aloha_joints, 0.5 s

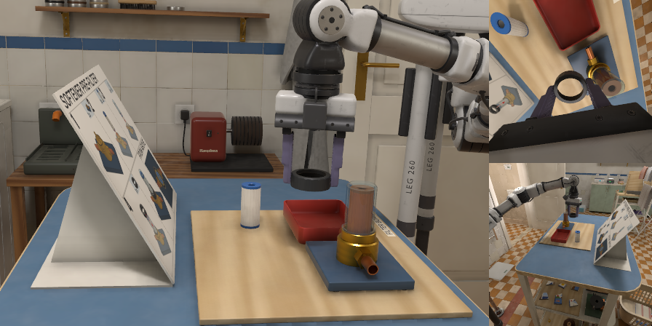R joints -16 111 86 62 -108 -103 -67, 829 -176 142, -1 -1 -100, -32 95 -1, 57. Torso joints 511. Base. Camera 1633 107 371, -87 -43 -24, -45 89 3
[-0.287, 1.943, 1.508, 1.074, -1.886, -1.795, -1.164, 0.52, 0.511, 0.000, 0.000, 0.000]

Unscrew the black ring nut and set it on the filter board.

[-0.235, 1.830, 1.519, 1.121, -1.792, -1.720, -0.444, 0.43, 0.511, 0.000, 0.000, 0.000]
